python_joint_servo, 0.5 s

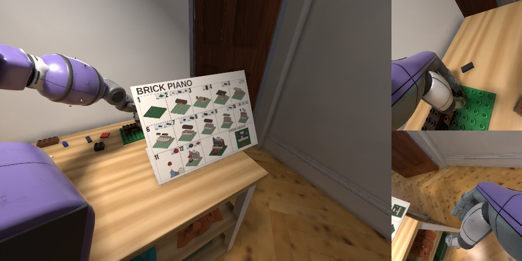R joints 108 74 -37 91 -70 91 -118, 508 -315 271, -14 81 -56, 85 -19 -48, 37, tips 15 21 124, 24 73 125, 6 72 125, -10 40 66. L joints 8 114 -7 84 101 -23 25, 527 571 32, 0 1 -100, -93 -35 0, 4, tips 16 -33 124, 17 -58 125, 7 -45 63, -10 -43 56. Torso joints 261. Base. Head 35 35. Camera 201 50 399, 67 47 -57, 57 -82 0
right.servo_j([1.881, 1.287, -0.640, 1.587, -1.220, 1.580, -2.056])
right.gripper.move(0.037)
right.move_thumb(0.015, 0.021, 0.124)
right.move_index(0.024, 0.073, 0.125)
right.move_middle(0.006, 0.072, 0.125)
right.move_ring(-0.010, 0.040, 0.066)
left.servo_j([0.147, 1.993, -0.118, 1.467, 1.768, -0.404, 0.443])
left.gripper.move(0.004)
left.move_thumb(0.016, -0.033, 0.124)
left.move_index(0.017, -0.058, 0.125)
left.move_middle(0.007, -0.045, 0.063)
left.move_ring(-0.010, -0.043, 0.056)
torso.move(0.261)
base.move(0.000, 0.000, 0.000)
head.move(0.609, 0.611)

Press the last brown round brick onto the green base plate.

right.servo_j([1.882, 1.284, -0.641, 1.587, -1.222, 1.581, -2.055])
right.move_thumb(0.015, 0.020, 0.124)
right.move_index(0.024, 0.072, 0.126)
right.move_middle(0.007, 0.073, 0.125)
left.servo_j([0.094, 1.986, -0.089, 1.450, 1.762, -0.383, 0.448])
left.gripper.move(0.000)
left.move_thumb(0.018, -0.049, 0.119)
left.move_index(0.019, -0.043, 0.119)
head.move(0.606, 0.611)
